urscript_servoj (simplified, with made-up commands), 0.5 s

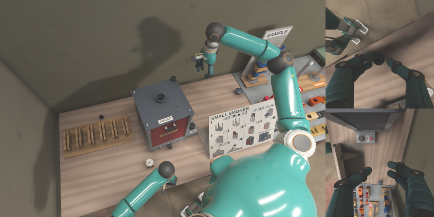R joints 115 64 -72 79 105 -105 55, 537 -237 385, 1 0 -100, 98 -22 1, 35, tips 0 -27 145, 12 25 147, -12 25 147. L joints 55 60 -64 135 -122 89 123, 292 177 29, 0 0 -100, 78 63 0, 31, tips 0 24 145, 12 -24 146, -12 -24 146. Torso joints 453. Base. Camera 154 310 1109, 40 -31 -86, -60 -80 1
right: servoj([2.0054, 1.1212, -1.2552, 1.3747, 1.8373, -1.8324, 0.9647])
right: rq_move(185)
right: set_thumb([0.000, -0.027, 0.145])
right: set_index([0.012, 0.025, 0.147])
right: set_middle([-0.012, 0.025, 0.147])
left: servoj([0.9576, 1.0402, -1.1154, 2.3550, -2.1217, 1.5606, 2.1472])
left: rq_move(192)
left: set_thumb([0.000, 0.024, 0.145])
left: set_index([0.012, -0.024, 0.146])
left: set_middle([-0.012, -0.024, 0.146])
set_torso([0.453])
set_base([0.000, 0.000, 0.0000])

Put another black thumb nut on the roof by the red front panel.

right: rq_move(184)
right: set_thumb([0.000, -0.026, 0.145])
left: servoj([0.9404, 1.0315, -1.1280, 2.3372, -2.1514, 1.5458, 2.1369])
left: rq_move(201)
left: set_thumb([0.000, 0.022, 0.146])
left: set_index([0.012, -0.021, 0.146])
left: set_middle([-0.012, -0.020, 0.146])
set_base([0.000, 0.000, -0.0002])
